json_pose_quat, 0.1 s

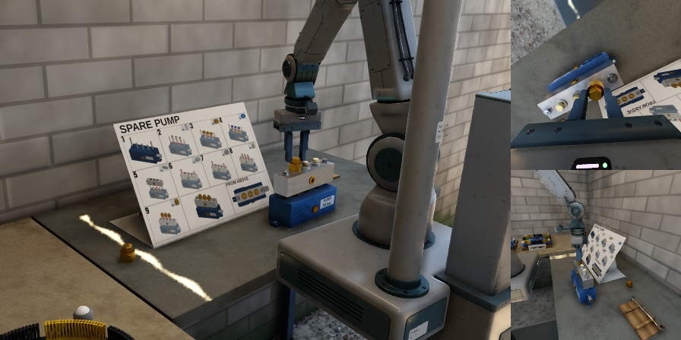R 415 -47 174, 0 -1 -100, 29 96 -1, 28. Base. Camera -537 844 587, 74 -59 -33, -61 -79 4
{"arm": {"position": [0.415, -0.047, 0.174], "rotation": [0.000, 0.147, 0.989, -0.005], "gripper": 0.028}, "base": [0.000, 0.000, 0.000]}

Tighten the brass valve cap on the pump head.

{"arm": {"position": [0.415, -0.048, 0.174], "rotation": [0.001, -0.123, 0.992, -0.004]}}
